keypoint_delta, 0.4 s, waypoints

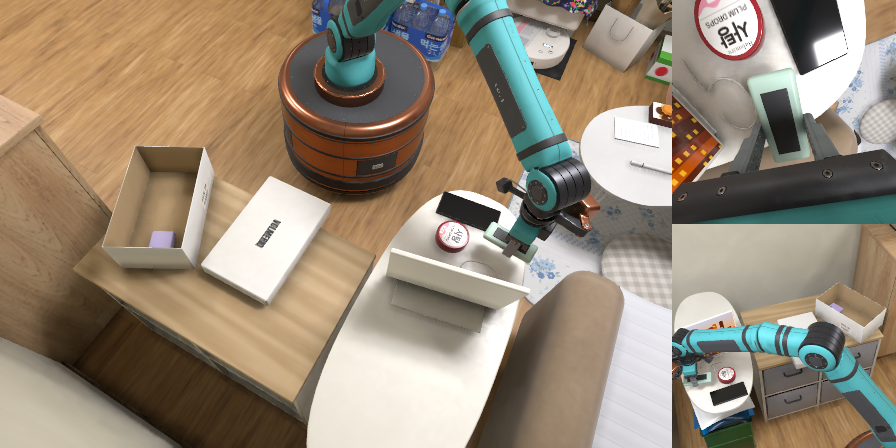R 401 872 466, 0 100 0, 60 0 80, 49. Camera 1580, 0 86 51, 100 0 0

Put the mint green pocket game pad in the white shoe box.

R356501533498499513500500485
